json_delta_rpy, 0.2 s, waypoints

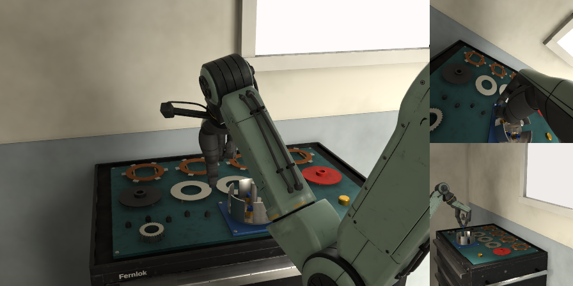R 576 86 99, 1 3 -100, 92 -38 0, 0, tips 19 42 149, 22 67 151, 8 53 80, -13 50 72. Base. Camera -142 362 476, 87 -34 -37, -37 -93 0

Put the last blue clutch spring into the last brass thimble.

{"arm": {"position": {"x": -12.3, "y": -39.9, "z": 9.9}, "rotation": {"roll": -0.1, "pitch": 0.5, "yaw": -3.0}, "thumb": {"thumb_x": 1.1, "thumb_y": 7.2, "thumb_z": -1.8}, "index": {"index_x": 1.0, "index_y": -6.5, "index_z": -2.1}, "middle": {"middle_x": 0.0, "middle_y": 0.0, "middle_z": -0.1}, "ring": {"ring_x": 0.0, "ring_y": 0.0, "ring_z": -0.1}}}
